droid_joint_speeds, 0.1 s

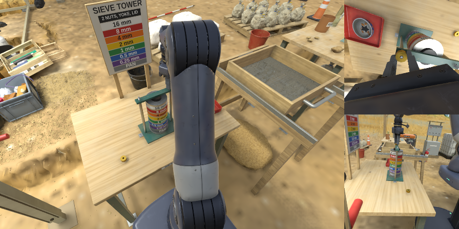R joints 24 38 66 0 76 128, 533 -216 277, -1 0 -100, -47 89 0, 28. Torso joints 516. Base. Camera 7 111 779, 55 -35 -76, -54 -84 0

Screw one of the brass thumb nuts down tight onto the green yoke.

[0.00, 0.00, 0.00, 0.00, 0.00, 0.00, 0.58, 0.000, 0.000, 0.000, 0.00]
